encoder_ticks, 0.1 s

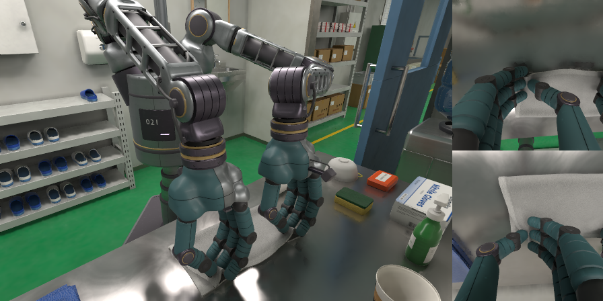R joints -25 88 13 44 -35 56 -82, 796 326 45, 9 9 -99, -63 77 1, 2, tips 0 -14 230, 37 12 233, 0 16 235, -37 12 233. L joints 74 90 88 100 -115 93 153, 653 498 43, 9 7 -99, 62 -79 0, 2, tips 0 14 229, 37 -12 233, 0 -16 234, -37 -13 233. Torso joints 219. Camera 1198 377 493, -91 -7 -42, -8 100 1
1762,3048,2192,2543,1650,2684,1110,2,0,-14,230,37,12,233,0,16,235,-37,12,233,2894,3070,3047,3188,745,3112,3787,2,0,14,229,37,-12,233,0,-16,234,-37,-13,233,219

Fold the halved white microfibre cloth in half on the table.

1755,3071,2192,2500,1652,2710,1102,0,0,-10,229,37,12,233,0,11,233,-37,12,233,2890,3071,3047,3176,748,3109,3784,0,0,13,229,37,-12,233,0,-14,232,-37,-13,233,219
